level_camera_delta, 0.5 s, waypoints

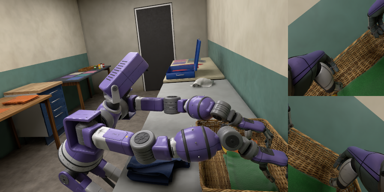R 399 506 578, 30 95 -5, 91 -31 -29, 32, tips 15 23 124, 21 70 125, 4 70 125, -13 71 122. L 441 503 771, 30 95 -6, -89 31 33, 32, tips 15 -23 124, 21 -70 126, 4 -70 126, -12 -71 121. Base. Camera 608, -3 28 96, 99 12 0

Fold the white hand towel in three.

R477455507500500503503t500499500i500501500m500501500r500501500 L477456508501500503503t500501500i500498500m500499500r500499500 B500500500
